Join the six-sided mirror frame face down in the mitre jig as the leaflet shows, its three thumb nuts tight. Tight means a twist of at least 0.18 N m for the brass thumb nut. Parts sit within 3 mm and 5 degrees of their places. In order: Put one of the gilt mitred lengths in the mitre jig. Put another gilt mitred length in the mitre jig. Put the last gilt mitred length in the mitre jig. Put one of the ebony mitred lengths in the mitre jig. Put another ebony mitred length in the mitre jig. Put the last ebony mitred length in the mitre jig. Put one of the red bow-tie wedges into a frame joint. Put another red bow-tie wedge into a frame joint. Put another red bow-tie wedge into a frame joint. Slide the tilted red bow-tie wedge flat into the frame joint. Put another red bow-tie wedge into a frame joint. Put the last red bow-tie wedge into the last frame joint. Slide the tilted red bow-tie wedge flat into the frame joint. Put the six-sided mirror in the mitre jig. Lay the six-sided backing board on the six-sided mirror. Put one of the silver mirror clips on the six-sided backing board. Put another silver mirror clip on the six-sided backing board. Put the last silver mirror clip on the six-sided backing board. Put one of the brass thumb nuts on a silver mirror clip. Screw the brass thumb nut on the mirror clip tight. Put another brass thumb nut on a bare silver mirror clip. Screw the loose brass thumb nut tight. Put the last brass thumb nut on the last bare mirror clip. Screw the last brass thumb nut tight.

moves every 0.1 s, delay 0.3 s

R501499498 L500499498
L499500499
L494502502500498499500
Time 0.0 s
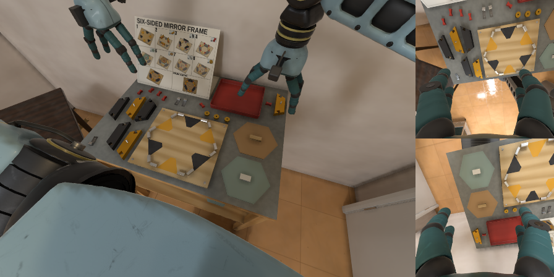C557 R537569324500600500412500547111t519434631i519566631m481566631r481434631e582525262 L438560351500600500588500453112t519566631i519434631m481434631r481566631e395516289 E528557

L486506506501495497500
R500500499 L476512512501492494500
L466520516500489492500
L458531519499487491500e487530500
L455543521498485491500e488537504
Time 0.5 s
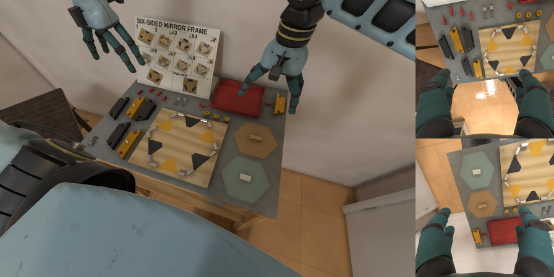C557 R537569324500600500412500547111t519434631i519566631m481566631r481434631e582525262 L436561352502600500589499455112t519566631i519434631m481434631r481566631e394517289 E528557

L457554522497486492500e490544507
L463564521496488494500e495545513
L472571520495491497500e500546518
L481573520495494500500e506541523
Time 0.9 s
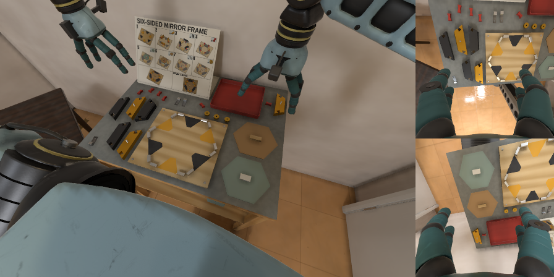C557 R537569324500600500412500547111t519434631i519566631m481566631r481434631e582525263 L424570359513599500594488468112t519566631i519434631m481434631r481566631e390527288 E528557

L490570520495497503500
L495563520496500506500
Re498500500 L498552519497502509500e521522530
L498540518498504511500e521514528
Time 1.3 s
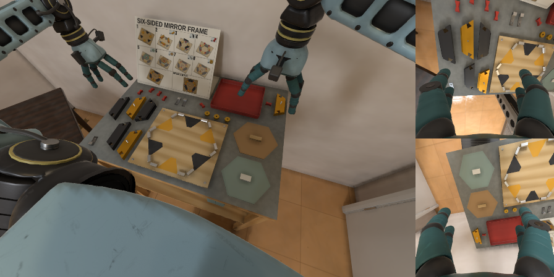C557 R537569324500600500412500547111t519434631i519566631m481566631r481434631e582525262 L413593367520598496596480481112t519566631i519434631m481434631r481566631e389541293 E528557

L497527519500505513500e521506526
L496516518501505513500e520502523
L496508515502504511500e516500518
L497503510502503508500e511499511
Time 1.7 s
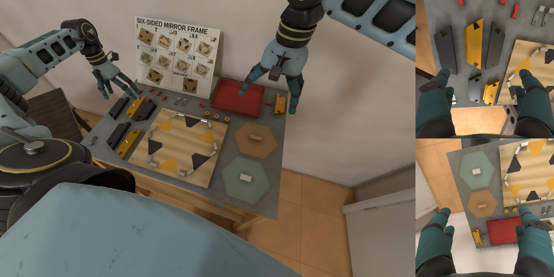C557 R537569324500600500412500547111t519434631i519566631m481566631r481434631e582525262 L411612373513599490597485481112t519566631i519434631m481434631r481566631e395550302 E528557

hold
hold
hold
hold
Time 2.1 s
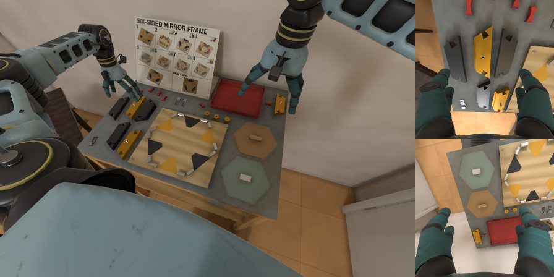C557 R537569324500600500412500547111t519434631i519566631m481566631r481434631e582525262 L409617379500600491597498476112t519566631i519434631m481434631r481566631e401551308 E528557

hold
hold
hold
L501498497
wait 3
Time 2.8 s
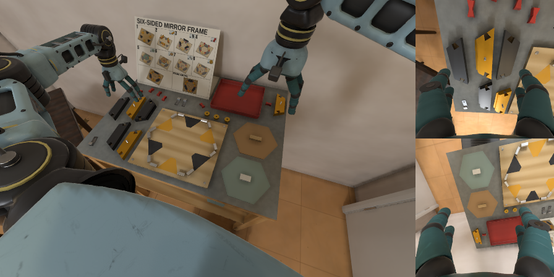C557 R537569324500600500412500547111t519434631i519566631m481566631r481434631e582525262 L409617380498600491597500475112t519566631i519434631m481434631r481566631e401551309 E528557

L500512498t500498500i500502500m500502500r500498500
L500526498t500488500i500512500m500512500r500488500
L500535498t500488500r500488500
L500534499t500489500i500511500m500511500r500489500
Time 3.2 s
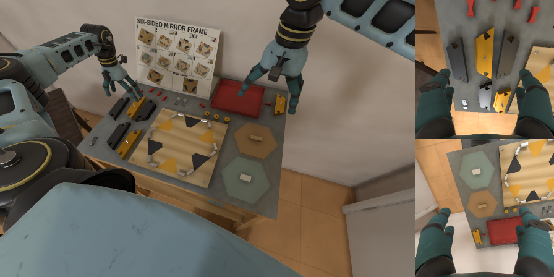C557 R537569324500600500412500547111t519434631i519566631m481566631r481434631e582525262 L409617380498600491597500475112t519566631i519434631m481434631r481566631e401551309 E528557

L501523499t500489500i500511500m500511500r500489500
L500511498t500489500i500511500m500511500r500489500
Lt500489500i500511500m500511500r500489500
Lt500489500i500511500m500511500r500489500
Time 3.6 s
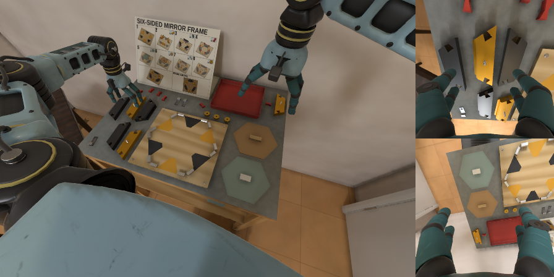C557 R537569324500600500412500547111t519434631i519566631m481566631r481434631e582525262 L409627380498600491597500475093t519554631i519445631m481445631r481555631e402553310 E528557

Lt500489500i500511500m500511500r500489500
Lt500489500i500511500m500511500r500489500
Lt500488500i500511500m500511500r500489500
Lt500488500i500512500m500512500r500488500
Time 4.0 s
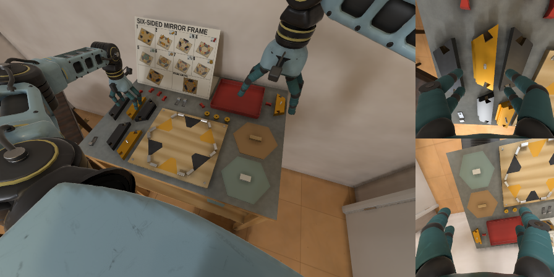C557 R537569324500600500412500547111t519434631i519566631m481566631r481434631e582525262 L409630379498600491597500475068t519541631i519457631m481457631r481543631e403554310 E528557

Lt500487500i500512500m500512500r500488500
Lt500494499i500513499m500513499r500487499
Lt500494499i500506499m500506499r500494499
Lt500497500i500506500m500506500r500494500
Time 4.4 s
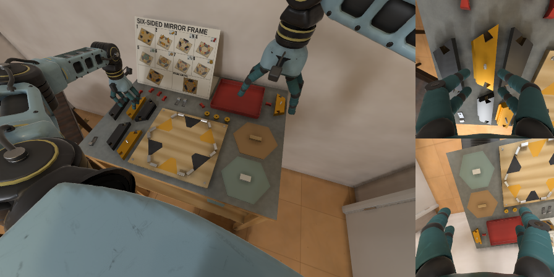C557 R537569324500600500412500547111t519434631i519566631m481566631r481434631e582525262 L409630379498600491597500475041t519527632i519469632m481469632r481531632e403554310 E528557

Lt500497500i500504499m500504499r500496499
Lt500492497i500512496m500512496r500488496
Lt500497499i500504499m500504499r500496499
Lt500494498i500509497m500509497r500491497
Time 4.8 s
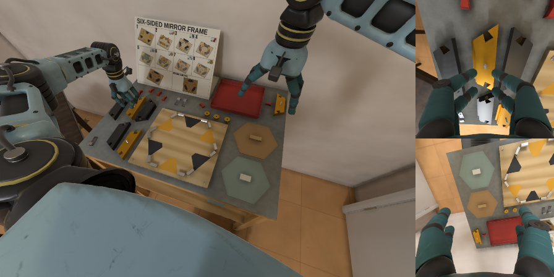C557 R537569324500600500412500547111t519434631i519566631m481566631r481434631e582525262 L409630379498600491597500475023t519518631i519480631m481480631r481520631e403554310 E528557

Lt500504502i500496502m500496502r500504502
hold
hold
hold
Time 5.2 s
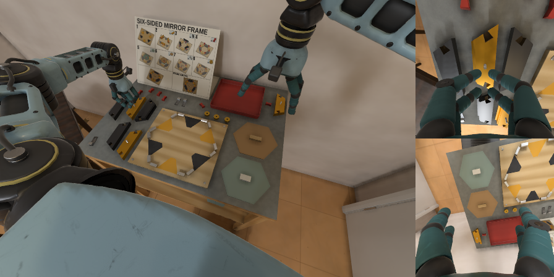C557 R537569324500600500412500547111t519434631i519566631m481566631r481434631e582525262 L409630379498600491597500475010t519513629i519487629m481487629r481513629e403554310 E528557

hold
L501502499
L502505499
L502509499501499501500
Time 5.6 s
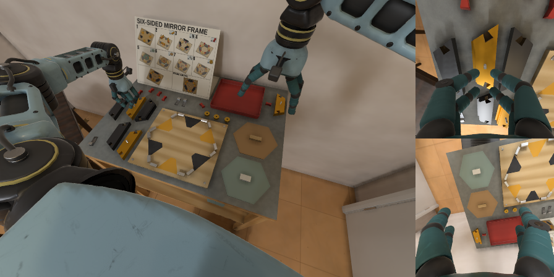C557 R537569324500600500412500547111t519434631i519566631m481566631r481434631e582525262 L409630379498600491597500475017t519517631i519483631m481483631r481517631e403554310 E528557

L501511499
L500510498
L500508498500500500500t500495500i500505500m500505500r500495500
L500505499
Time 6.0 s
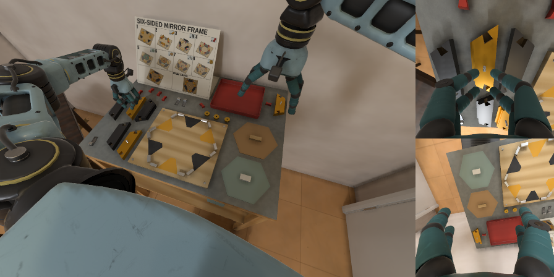C557 R537569324500600500412500547111t519434631i519566631m481566631r481434631e582525262 L410633380498600492597500475018t519517631i519483631m481483631r481517631e403555311 E528557

L501503499t500495500
Lt500495500i500505500m500505500r500495500
L501500498t500495500i500505500m500505500r500495500
Lt500495500
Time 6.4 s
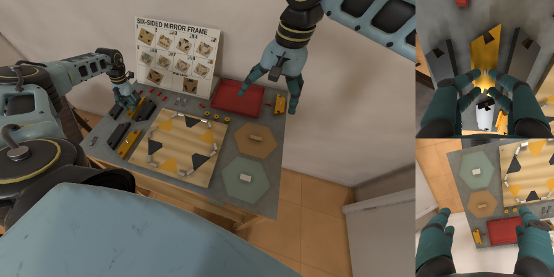C557 R537569324500600500412500547111t519434631i519566631m481566631r481434631e582525262 L409636380498600492597500476010t519513631i519487631m481487631r481513631e404556311 E528557

Lt500495500i500499500m500505500r500495500
Lt500500499m500505500r500495500
L500498498t500495497i500509496m500506497r500494497
L499487498t500491495i500518492m500513493r500487493
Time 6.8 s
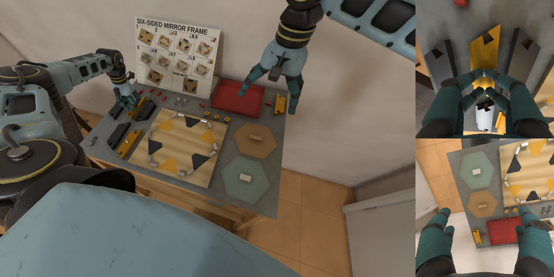C557 R537569324500600500412500547111t519434631i519566631m481566631r481434631e582525262 L409636380498600492597500476003t519509632i519489632m481492631r481508631e404556312 E528557

L501473498500498500500t500486493i500524488m500519488r500481488
L508461495501489500500t500489495i500518492m500515492r500485492
R501499497 L516457491502477501500t500490496i500515493m500512493r500488493
L526467486503462501500t500489495i500517492m500514492r500486492
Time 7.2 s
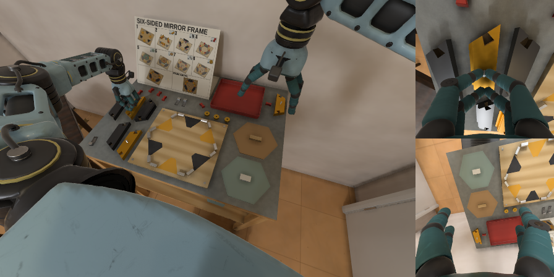C557 R537569324500600500412500547111t519434631i519566631m481566631r481434631e582525262 L409634379497600492597500476000t519507631i519491631m481494630r481506630e404556311 E528557

L534479482503449502500t500487494i500519490m500516491r500484491
L539491480503440501500i500520489m500517490r500483490
L542496479503437500500
L542499479503436499500
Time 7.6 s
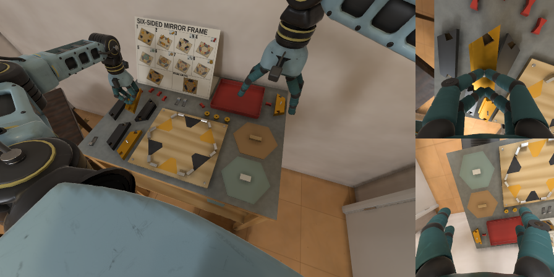C557 R537569324500600500412500547111t519434631i519566631m481566631r481434631e582525262 L415622377499600494600502505000t519507631i519491631m481495630r481505630e399551307 E528557

L543499478502435499500
L543499478502435498500
L543499478502435497500
L543499478501436497500
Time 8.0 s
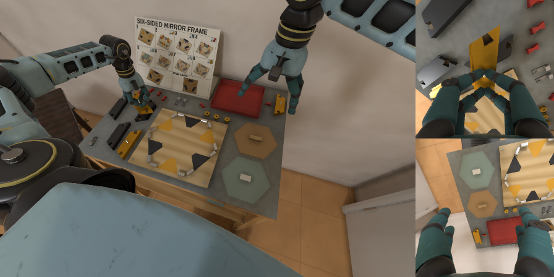C557 R537569324500600500412500547111t519434631i519566631m481566631r481434631e582525262 L429621371501600498571501571000t519507630i519491631m481495630r481505630e396550304 E528557

L542500478501436496500
L542502479500436495500
L541506480500438495500
L531513484500453496500e506502509
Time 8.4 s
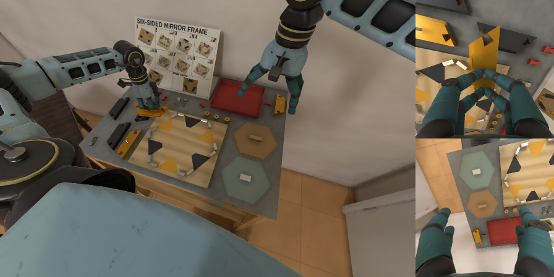C557 R537569324500600500412500547111t519434631i519566631m481566631r481434631e582525262 L443621364503600502502498600000t519507630i519491631m481495630r481505630e395550303 E528557

L519518489500470497500
L509516494500485498500
L504510496
L502504498500497499500
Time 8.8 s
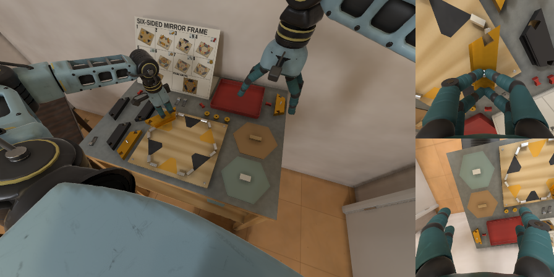C557 R537569324500600500412500547111t519434631i519566631m481566631r481434631e581525262 L456624358505600506441498581000t519507630i519491631m481495630r481505630e397551305 E528557

L501501498
hold
hold
hold
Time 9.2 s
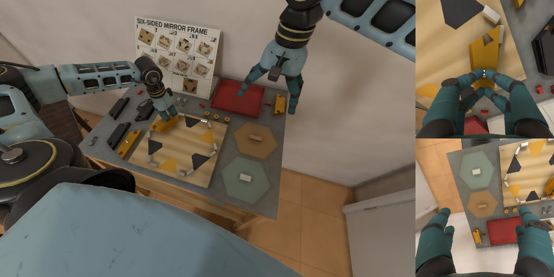C557 R537569324500600500412500547111t519434631i519566631m481566631r481434631e582525262 L457627357506600506433499575000t519507630i519491631m481495630r481505630e398552305 E528557

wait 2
L499503498499501500500
L498507498
L498510498
L499510499499500500500
L500508499
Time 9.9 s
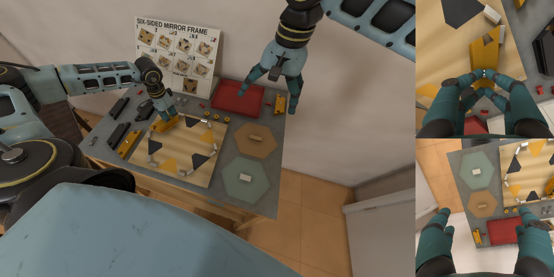C557 R537569324500600500412500547111t519434631i519566631m481566631r481434631e582525262 L457628357506600506433500575000t519507630i519491631m481495630r481505630e398552306 E528557

L500506499500500500500
L500504499
L500503499
L500502499
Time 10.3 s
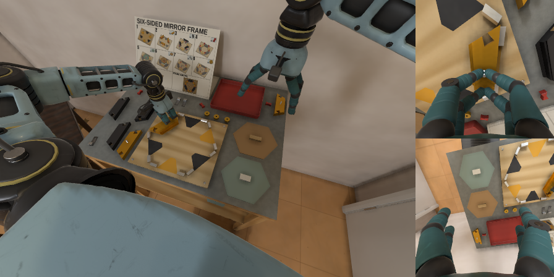C557 R537569324500600500412500547111t519434631i519566631m481566631r481434631e582525262 L457632357507600504434501575000t519507630i519491631m481495630r481505630e398552306 E528557

hold
hold
Lt500491495i500516492m500513493r500487493
Lt500497499i500505498m500505498r500495498
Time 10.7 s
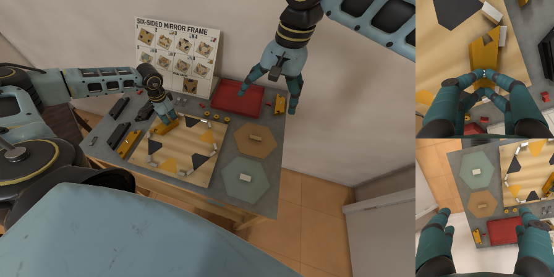C557 R537569324500600500412500547111t519434631i519566631m481566631r481434631e582525262 L456633357507600505434501575000t519507630i519491631m481495630r481505630e398553306 E528557

Lt500501500i500499500m500499500r500501500
Lt500503500i500497500m500497500r500503500
Lt500505500i500495500m500495500r500505500
Lt500508500i500493500m500493500r500507500
Li500493501m500494501r500506501
Lt500506501i500493501m500495501r500505501
hold
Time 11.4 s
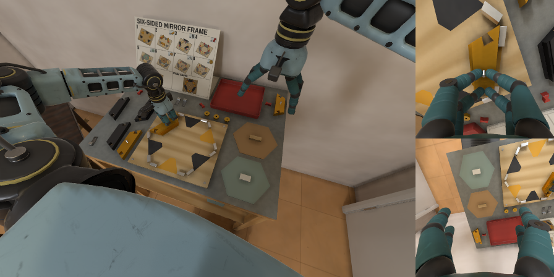C557 R537569324500600500412500547111t519434631i519566631m481566631r481434631e581525263 L456633357507600505434501575005t519510630i519489631m481492630r481508630e398553307 E528557

Li500495500
hold
L501499499r500501500
L501498499i500503500
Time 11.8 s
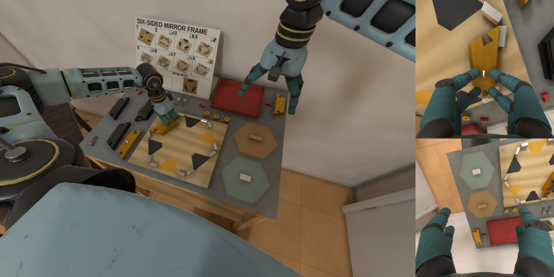C557 R537569324500600500412500547111t519434631i519566631m481566631r481434631e581525263 L456633357506600505434501575017t519516631i519483631m481486631r481514631e398553307 E528557

L501496499i500504500
L500492499i500504500
L500489498t500499500i500503500
L501486497
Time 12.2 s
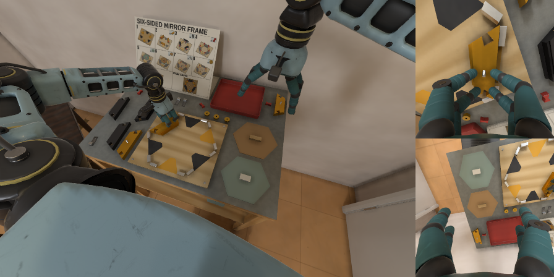C557 R537569324500600500412500547111t519434631i519566631m481566631r481434631e581525262 L457633357506600505434501575020t519517631i519481631m481485631r481515631e399553307 E528557

L507484490
L514484482499500501500t500506500i500494500m500493500r500507500
L525489468t500517500i500483500m500482500r500517500
L535494456499501502500
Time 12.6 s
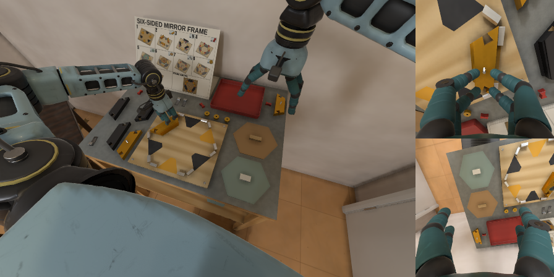C557 R537569324500600500412500547111t519434631i519566631m481566631r481434631e582525262 L457629357507600505434501575016t519516631i519484631m481485631r481515631e398552306 E528557

L541497447498501502500r500512500
L543499444498501502500e516504516
L544499443498501502500
L544499444498501502500
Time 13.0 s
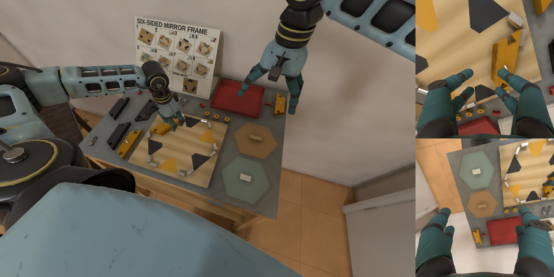C557 R537569324500600500412500547111t519434631i519566631m481566631r481434631e582525262 L465626346505600504434500575044t519531631i519471631m481471631r481529631e398552306 E528557

L543499444498501502500
L541500446498501502500
L536500453498501502500
L528499463
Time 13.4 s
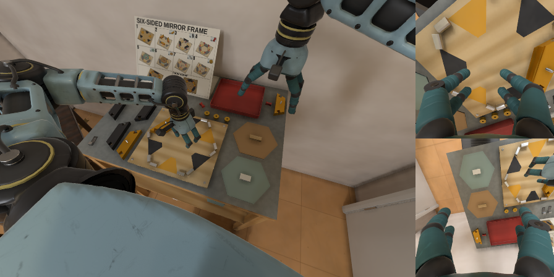C557 R537569324500600500412500547111t519434631i519566631m481566631r481434631e581525262 L480625327502600503435500576049t519533631i519468631m481467631r481532631e404553312 E528557

L517499477
hold
hold
hold
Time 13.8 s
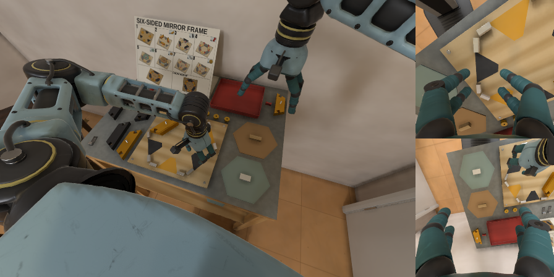C557 R537569324500600500412500547111t519434631i519566631m481566631r481434631e581525263 L491625312500600501435499576050t519533631i519468631m481467631r481533631e416557319 E528557

hold
hold
hold
hold
L500500499
